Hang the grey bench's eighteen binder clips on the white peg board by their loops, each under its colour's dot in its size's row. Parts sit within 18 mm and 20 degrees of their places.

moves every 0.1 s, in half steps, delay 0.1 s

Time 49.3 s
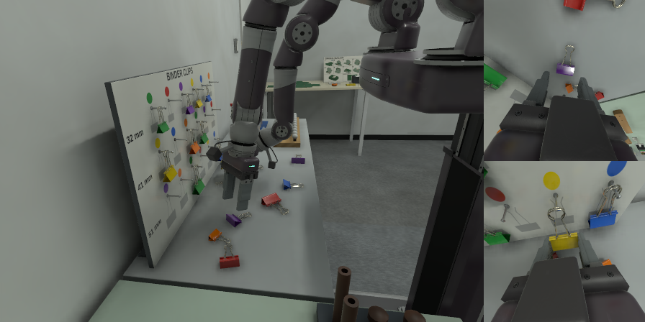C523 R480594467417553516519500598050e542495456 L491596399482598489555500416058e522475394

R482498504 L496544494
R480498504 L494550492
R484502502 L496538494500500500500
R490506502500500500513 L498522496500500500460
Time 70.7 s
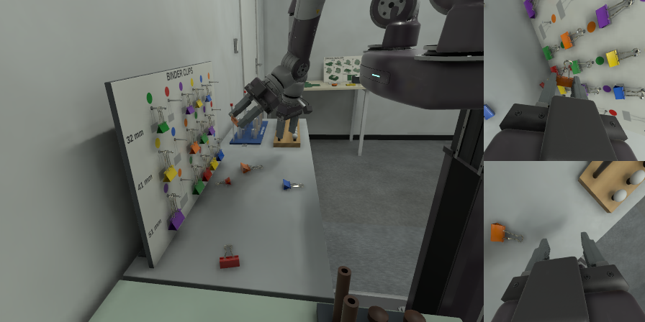C523 R546582512489598519580497559063e561458488 L493549452417554488458453577032e555456426

R580476586498524506500 L500454606449556525500
R574478580504520506500 L498458606449556527500
R557484559506514504500 L490462608451556527500
R537490537506508502500 L484466604455554527500
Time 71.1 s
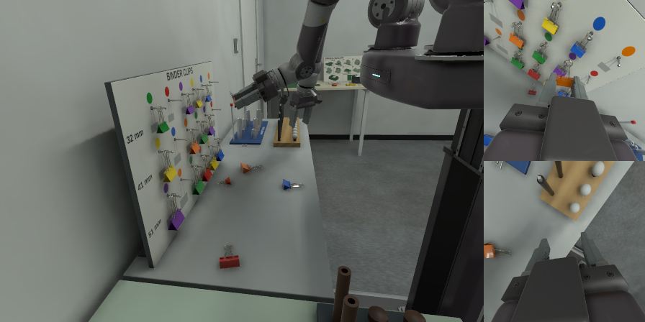C523 R558578525488597521587500550063e578457492 L492541472408539504495478597032e560463431

R518494518 L476474585464544521500
L475484561474530515500
R504500500 L475492533486516510500
L482498512
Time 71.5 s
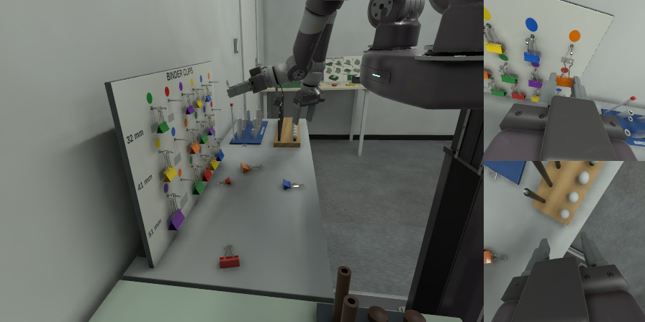C523 R561578528488597522588500548063e580457492 L487538486406530518519500598032e558469432

hold
hold
hold
hold
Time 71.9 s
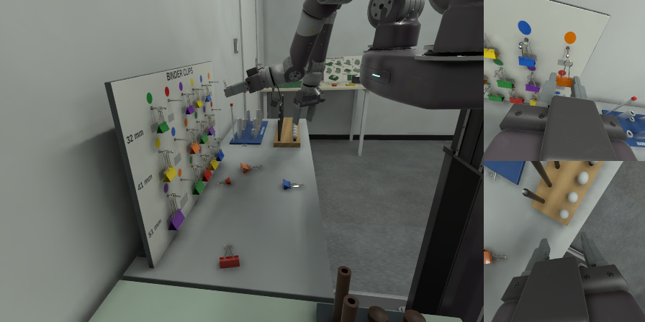C523 R561578528488597522588500548063e580457492 L486538487406529519520500598032e557469432

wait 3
R500496496 L500498496
L500498494
hold
hold
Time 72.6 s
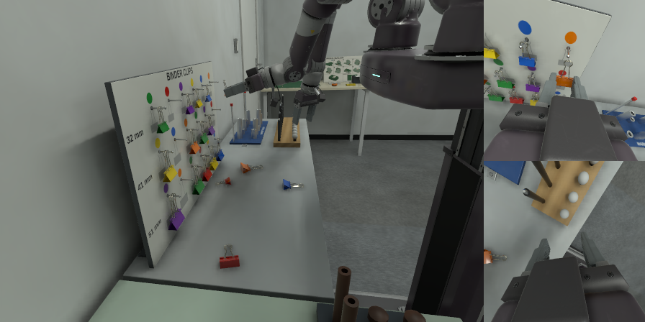C523 R560578528488597522588500548063e580457492 L486538486406529519520500598032e557469432

hold
L494496500
L486496500
L476498499
L472498501
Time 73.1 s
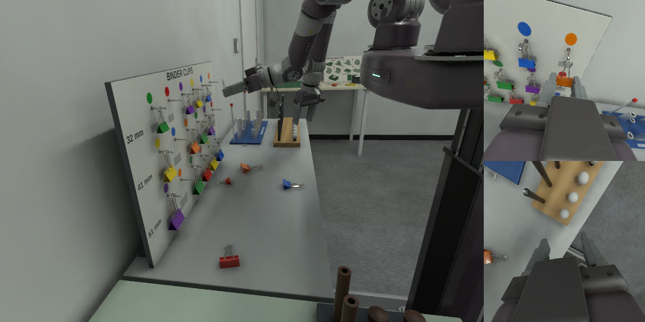C523 R561578528488597522588500548063e580457492 L484538487406529519519500598032e555470431

L474498501
L480498502
L486500502
L490500500500500500512
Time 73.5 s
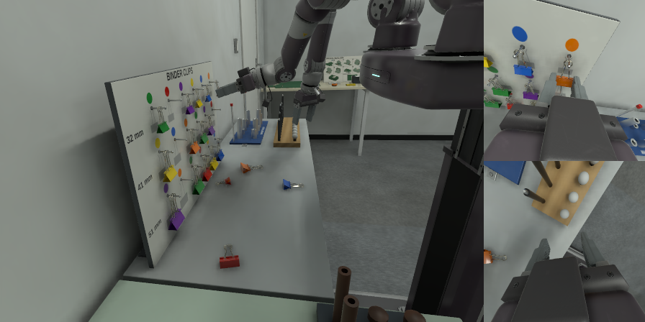C523 R560578528488597522588500548063e580457492 L478538488406529519519500598032e553473431

hold
hold
L502498498
L504498498
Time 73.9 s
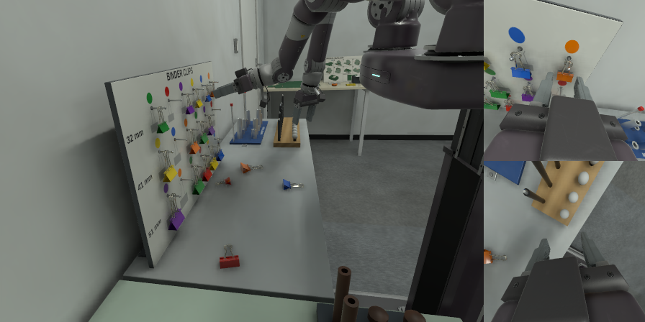C523 R560578528488597522588500548063e580457492 L477538488406530518519500598044e552474431

L518496494500502500500
L534496489500506500500
L547498477492516502500
L549508459482528500513
